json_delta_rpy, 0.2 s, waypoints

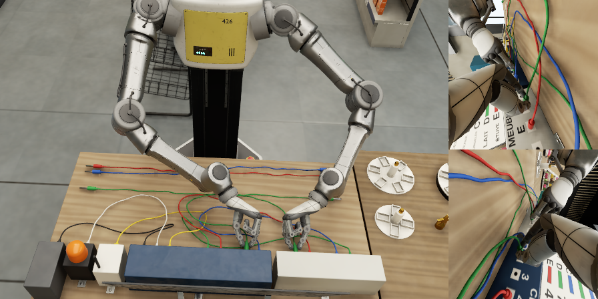R 752 131 50, 83 -1 -56, 1 100 0, 2, tips 16 38 134, 17 63 135, 7 49 68, -11 47 60. L 753 283 48, 83 0 -56, 0 100 0, 1, tips 17 -39 133, 17 -64 134, 7 -48 68, -11 -47 60. Base. Camera 1385 49 1246, -65 0 -76, -3 100 3

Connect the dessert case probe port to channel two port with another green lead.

{"right": {"position": {"x": 2.0, "y": -0.5, "z": 0.6}, "rotation": {"roll": 0.0, "pitch": -0.1, "yaw": -0.5}, "grip": 0.00, "thumb": {"thumb_x": 5.0, "thumb_y": 9.2, "thumb_z": -3.2}, "index": {"index_x": 1.3, "index_y": -9.6, "index_z": -3.3}, "middle": {"middle_x": -0.2, "middle_y": -1.1, "middle_z": 0.4}, "ring": {"ring_x": 0.0, "ring_y": -0.6, "ring_z": 0.1}}, "left": {"position": {"x": 2.0, "y": 0.2, "z": 0.4}, "rotation": {"roll": 0.0, "pitch": 0.0, "yaw": 0.4}, "grip": 0.00, "thumb": {"thumb_x": 1.0, "thumb_y": -8.0, "thumb_z": -2.0}, "index": {"index_x": 1.4, "index_y": 9.0, "index_z": -3.1}, "middle": {"middle_x": -0.1, "middle_y": 0.4, "middle_z": 0.5}, "ring": {"ring_x": 0.0, "ring_y": 0.5, "ring_z": 0.2}}, "base": {"forward": 0.2, "left": -0.1, "turn_left": 0.0}}
